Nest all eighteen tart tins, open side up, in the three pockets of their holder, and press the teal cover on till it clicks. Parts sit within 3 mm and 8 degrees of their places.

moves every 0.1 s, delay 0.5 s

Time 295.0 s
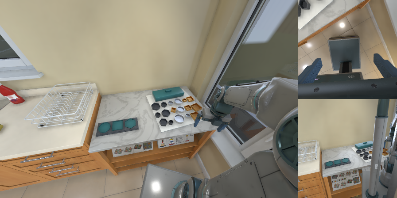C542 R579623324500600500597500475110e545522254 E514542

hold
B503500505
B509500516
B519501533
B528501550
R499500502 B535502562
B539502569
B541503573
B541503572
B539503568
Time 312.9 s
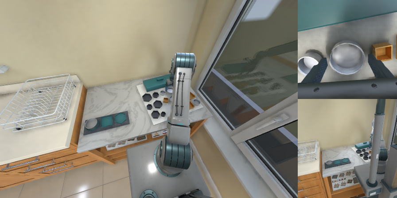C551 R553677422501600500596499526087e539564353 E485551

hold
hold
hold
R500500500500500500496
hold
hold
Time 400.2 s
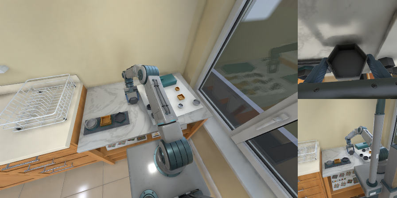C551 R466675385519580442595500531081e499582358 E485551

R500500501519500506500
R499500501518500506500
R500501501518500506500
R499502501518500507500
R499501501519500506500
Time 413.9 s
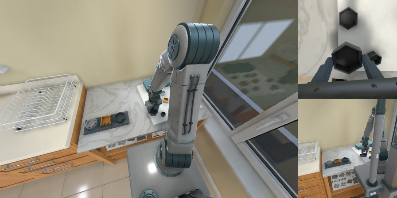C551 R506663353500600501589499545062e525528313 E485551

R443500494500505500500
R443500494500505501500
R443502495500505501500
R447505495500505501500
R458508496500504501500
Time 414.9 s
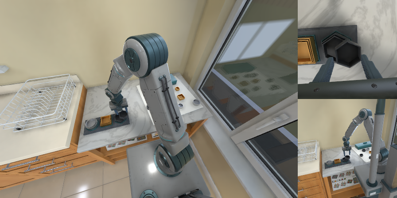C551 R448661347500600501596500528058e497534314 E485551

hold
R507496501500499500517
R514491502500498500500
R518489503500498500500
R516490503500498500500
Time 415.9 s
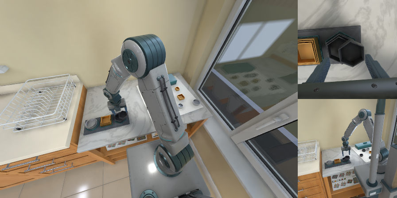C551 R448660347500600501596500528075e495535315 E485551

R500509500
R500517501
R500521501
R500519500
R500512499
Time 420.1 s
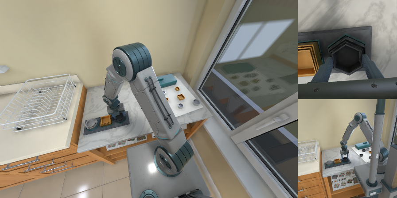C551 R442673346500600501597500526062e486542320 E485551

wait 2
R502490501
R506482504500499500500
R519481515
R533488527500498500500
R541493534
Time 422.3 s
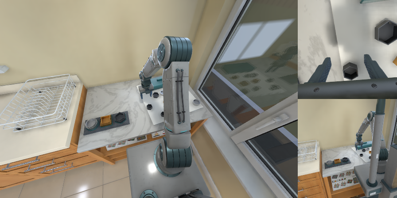C551 R496665391500600500595500533070e521542334 E485551

R508510507
hold
hold
hold
hold
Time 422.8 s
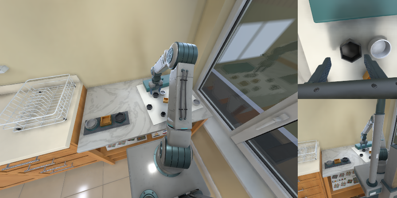C551 R515670406500600500594500535070e531550343 E485551

R500506500500500500495
R500511499
R500514500
R499512500
R500507500
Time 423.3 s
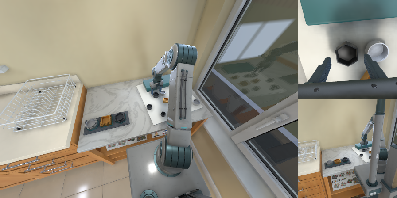C551 R516671407501600501593499536070e532552344 E485551

hold
hold
hold
R500500500500500500482
hold
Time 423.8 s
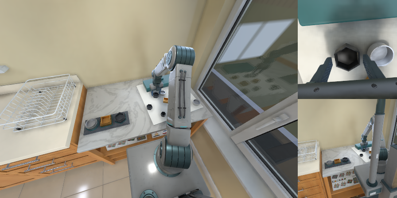C551 R516677407501600501593499536065e532554347 E485551

hold
hold
hold
R500500500500500500493
R500500500500500500504
hold
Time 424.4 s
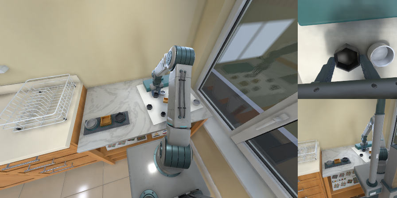C551 R516677407501600501593499536053e532555347 E485551

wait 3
R500489500
R498476498
R491464492
R481461483500501500500
R469469474
R460480467500502500500e484479478
R456490464e482484481
R456495464500502500500
R456499463
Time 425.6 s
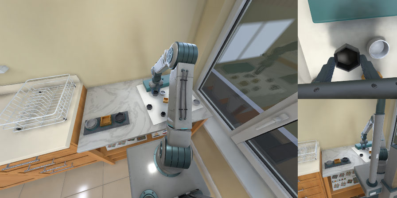C551 R513666405500600501593499535053e531550342 E485551

R455500463499502501500
R455500463
R456500463500501500500
R456500462500502500500
R455500463
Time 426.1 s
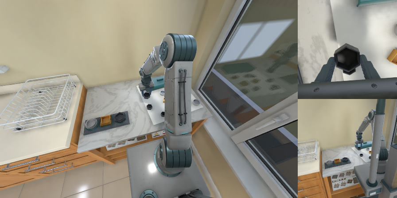C551 R492659387501600501595499532053e522539331 E485551

R456500464500502500500
R456501463
R456502463500501501500
R458504465500502501500
R468508473
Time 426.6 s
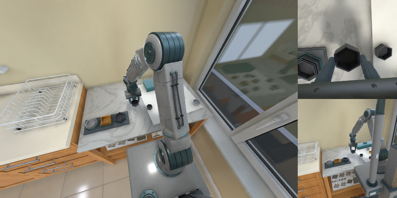C551 R469659368500600501596499529053e510535323 E485551

R478511482
R489507491
hold
hold
hold
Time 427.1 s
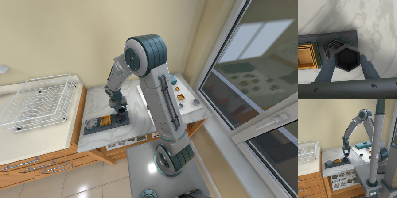C551 R446660349500600501597499526053e497535316 E485551

R500506500
R500512500
R500516500
R500516500
R501515500
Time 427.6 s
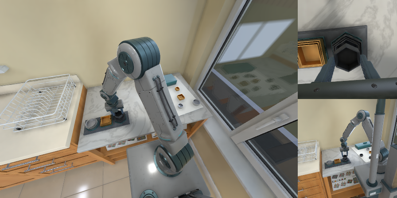C551 R442662346500600501597500526053e492537316 E485551

R501513500
R500508500
hold
hold
hold
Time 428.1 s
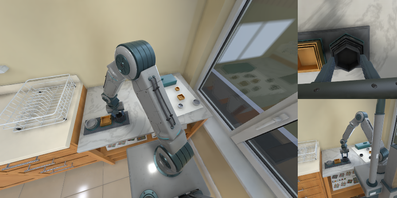C551 R442669346500600501597500526053e489540318 E485551

R500500500500500500510
R500500500500500500508
hold
hold
hold
hold
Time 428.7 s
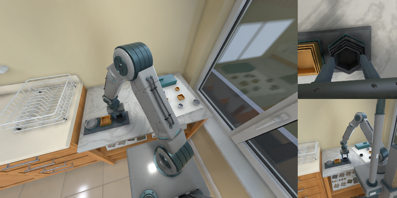C551 R442672346500600501597500526053e487541320 E485551

R503490501
R509481504500499500500
R525481511500498500500
R540488518500498500500
R550494523499498500500
R552496524500498500500e534494508
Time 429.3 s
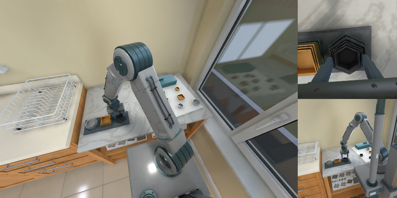C551 R443672346500600501597500526061e487541320 E485551

R552499524500498499500
R552500524500498499500
R552501524500498500500
R553502524500498500500
R552506523500498499500
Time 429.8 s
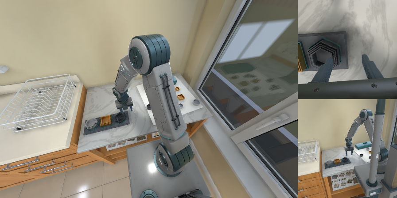C551 R460665354500600501596500529061e499536319 E485551

R547510522500498499500
R535514516500498500500
R523516510
R510511505
hold
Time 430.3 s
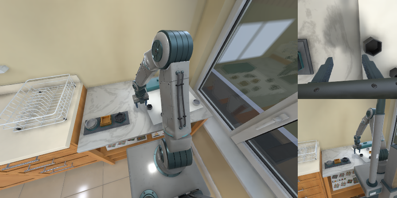C551 R487665367500600501594500533061e515534323 E485551

hold
hold
R500505499500500500496
R500511498
R500513498
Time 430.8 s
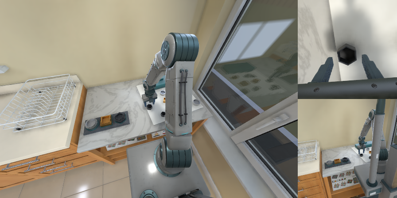C551 R501671373500600501594500535061e523538330 E485551

R500511500
R500507500
hold
hold
hold
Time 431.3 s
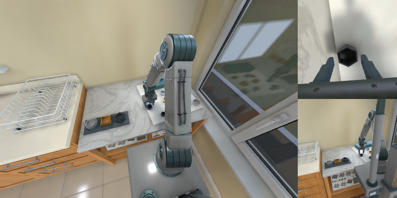C551 R501674372500600501594500535057e522539331 E485551

R500500500500500500481
hold
hold
hold
hold
hold
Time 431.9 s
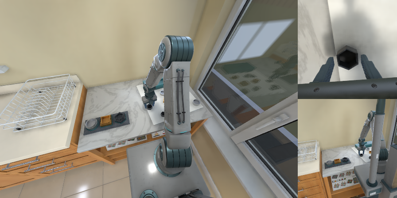C551 R501677372500600501594500535057e521541333 E485551

R501490500
R499478499
R492466496
R483462492
R470468486500501499500
R460478481500502500500
R453488479500502500500
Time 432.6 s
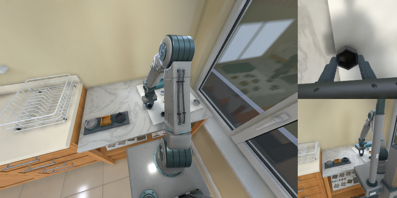C551 R501674372500600501594500535044e522540332 E485551

R452493478499502500500
R451497478500502500500
R451499478500502501500
R451500478500502501500e479504500
R451501478500502501500
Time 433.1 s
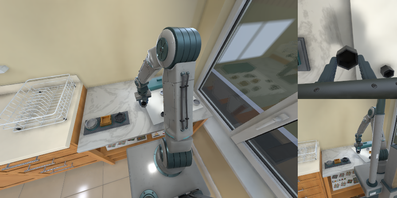C551 R487659366500600501594499533044e519532319 E485551

R452503479500502500500
R455505480500502500500
R465508484
R477510489500501501500
R489507495
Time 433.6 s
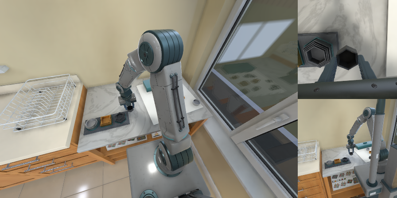C551 R461658354500600501596499530044e507532316 E485551

hold
hold
hold
R500506500
R500512499
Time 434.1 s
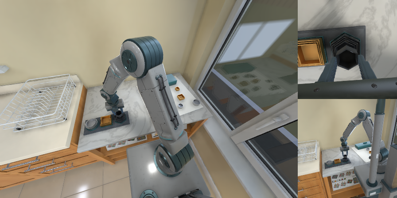C551 R443662346500600501596499527044e494536317 E485551

R500516500
R500515500
R500515500
R500513500
R500508500
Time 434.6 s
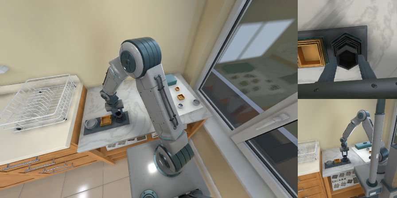C551 R443664346500600501596500527044e493537318 E485551

hold
hold
R501500500500501500510
R501500500500501500508
R500500500500500500500
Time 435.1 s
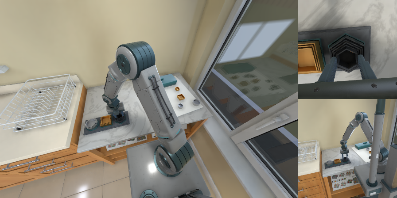C551 R443671346500600501596500527044e489541321 E485551

hold
hold
hold
hold
hold
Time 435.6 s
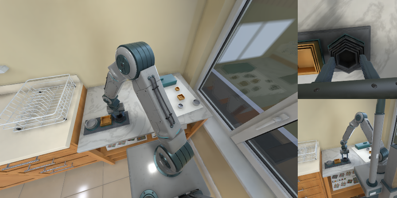C551 R443671346500600501596500526052e489541321 E485551

R503490500
R509481501
R526481502500499500500
R544488504500498500500
R554493506
R557496506500498500500
R557499505
R557500505499498499500
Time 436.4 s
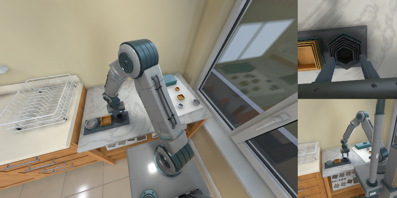C551 R445667346500600501596500527052e492539319 E485551

R557500506
R557500506500499499500
R557500505500498500500e530495496
R556500505e531497496
R557501506500499499500e529498497
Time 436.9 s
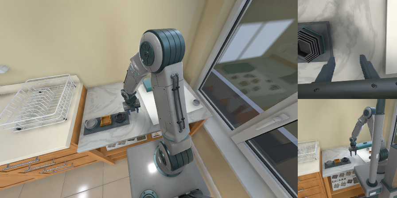C551 R473664349500600501595500530052e507531316 E485551

R556503506500498499500
R555507505
R552511505500499499500
R538515504500499499500
R523517502
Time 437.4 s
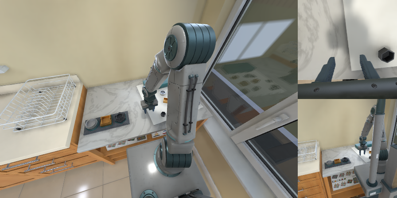C551 R503664352500600501595500533052e523528313 E485551

R510511501
R503504501
hold
hold
R500505500500500500496
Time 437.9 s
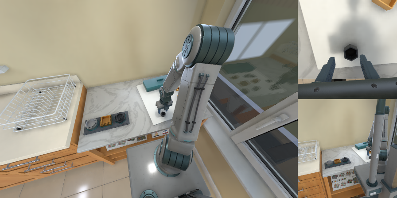C551 R527669354500600500594500535052e536530316 E485551

R499511500
R499513500
R500512500
R500507499
hold
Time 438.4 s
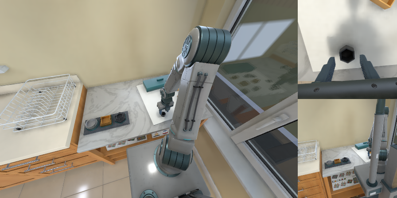C551 R529671354501600501594499535052e537532319 E485551

hold
hold
R500500500500500500481
hold
hold
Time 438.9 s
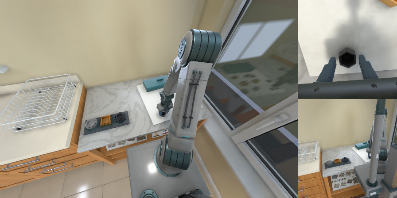C551 R529677354501600500594499535048e536535324 E485551

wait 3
R500490500
R499478500
R492466499
R482461498500501500500
R468467497
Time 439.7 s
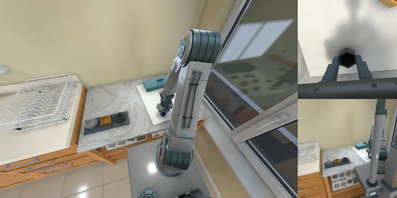C551 R529677354501600501594499535035e536535324 E485551

R456477496500501500500
R449487495500501501500
R446493495500502501500
R446497495
R446499495500502500500
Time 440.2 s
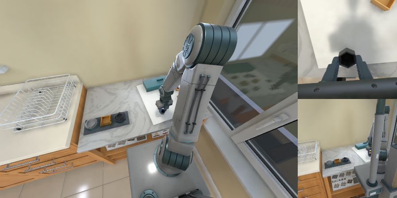C551 R525664354501600501594499535035e535528312 E485551

R446500495
R446500495500502501500
R446500495
R447500495500501501500
R447500495500501501500e478510512
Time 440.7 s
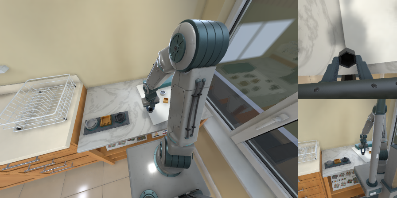C551 R499657352501600501595499532035e524526307 E485551

R446501495500502501500
R447503495
R450505495500501500500
R462508496500501500500
R475509498
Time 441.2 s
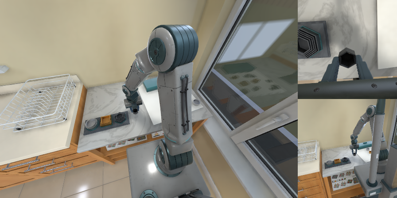C551 R471657349501600501596499529035e512529312 E485551

R488506499501501501500
hold
hold
hold
hold
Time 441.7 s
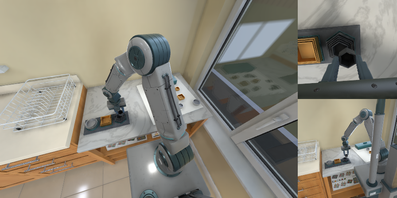C551 R446659346501600500596499527035e498535318 E485551

hold
R500506500
R500513500
R500516500
R500516500
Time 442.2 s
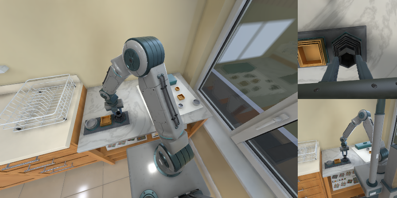C551 R443661346500600501597500526035e496537318 E485551

R500515499
R500513500
R500508500
hold
hold
